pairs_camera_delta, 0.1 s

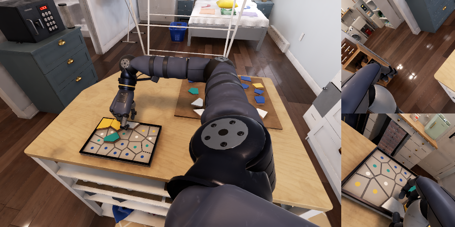R -160 40 631, 0 72 69, -26 67 -69, 18, tips 17 24 107, 17 69 108, 6 45 63, -10 43 57, -22 42 51. L -486 52 324, -1 72 70, 88 34 -34, 96, tips 15 12 123, 21 -106 124, 4 -106 125, -13 -107 122, -28 -104 102. Base. Head -61 44. Camera 496, 0 -72 -70

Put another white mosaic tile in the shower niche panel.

R: position x=-13 y=-26 z=-12 rotation rx=+0.0 ry=+0.0 rz=+0.0 grip=-1 thumb thumb_x=+0 thumb_y=+1 thumb_z=+0 index index_x=+0 index_y=+0 index_z=+0 middle middle_x=+0 middle_y=-2 middle_z=+6 ring ring_x=+1 ring_y=-3 ring_z=+5 little little_x=+1 little_y=-2 little_z=+5 | L: position x=+0 y=+0 z=+0 | base forward=+0 left=+0 turn_left=+0.0 | head pan=+0.1 tilt=+0.0
